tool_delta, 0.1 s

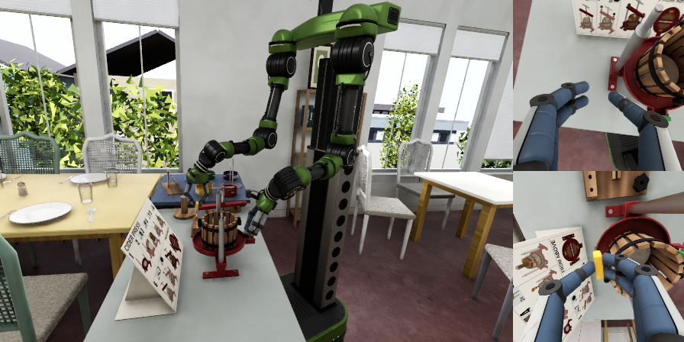R -234 436 1024, -1 100 -5, 98 2 20, 7, tips 0 -12 145, 12 12 146, -12 13 146. L -5 444 827, -47 87 -16, -22 5 97, 27, tips 0 23 145, 12 -22 147, -12 -21 146. Base. Camera 1386, 1 27 96, 100 -5 0

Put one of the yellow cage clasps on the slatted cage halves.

R451506484489505501493t500509496i500492497m500494498 L500500500500500500501i500499500m500500500 B500500500
